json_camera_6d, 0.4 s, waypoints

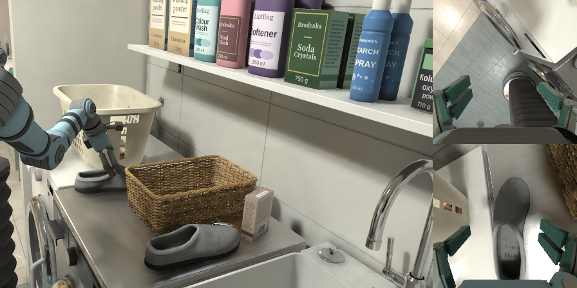R -344 60 1334, 23 70 67, 34 59 -73, 120. L -723 -55 1323, -8 95 30, 97 14 -18, 120. Camera 580, 8 -95 -30
{"right": {"position": [-0.344, 0.060, 1.334], "rotation": [0.913, -0.395, 0.103, 0.338, 0.590, -0.733], "gripper": 0.120}, "left": {"position": [-0.723, -0.055, 1.323], "rotation": [0.214, -0.275, 0.937, 0.973, 0.143, -0.180], "gripper": 0.120}}

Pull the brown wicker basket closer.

{"right": {"position": [-0.355, 0.107, 1.359], "rotation": [0.917, -0.383, 0.114, 0.324, 0.545, -0.773], "gripper": 0.106}, "left": {"position": [-0.723, -0.055, 1.323], "rotation": [0.214, -0.274, 0.937, 0.973, 0.142, -0.181], "gripper": 0.120}}
